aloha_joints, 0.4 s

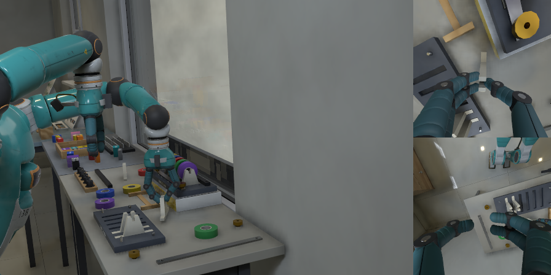R joints 154 97 -90 128 124 -99 -26, 357 -256 263, 0 0 -100, 0 100 0, 25, tips 0 -22 130, 12 20 130, -12 20 130. L joints 125 45 -90 95 -80 78 62, 510 29 62, 0 1 -100, 97 -23 0, 6, tips 0 12 144, 12 -11 146, -12 -11 146. Torso joints 346. Base. Camera 450 -1346 487, 14 97 -18, 99 -15 -6
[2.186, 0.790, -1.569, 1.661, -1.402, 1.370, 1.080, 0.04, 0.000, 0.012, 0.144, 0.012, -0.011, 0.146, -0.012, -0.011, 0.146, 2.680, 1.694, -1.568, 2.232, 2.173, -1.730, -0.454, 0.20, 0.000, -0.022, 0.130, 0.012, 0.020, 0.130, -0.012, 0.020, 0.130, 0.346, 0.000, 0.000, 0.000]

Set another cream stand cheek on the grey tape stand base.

[2.238, 0.755, -1.505, 1.720, -1.363, 1.440, 0.829, 0.00, 0.000, -0.006, 0.135, 0.012, 0.004, 0.139, -0.012, 0.004, 0.139, 2.680, 1.693, -1.568, 2.232, 2.173, -1.730, -0.453, 0.20, 0.000, -0.022, 0.130, 0.012, 0.020, 0.131, -0.012, 0.020, 0.131, 0.346, 0.000, 0.000, 0.000]
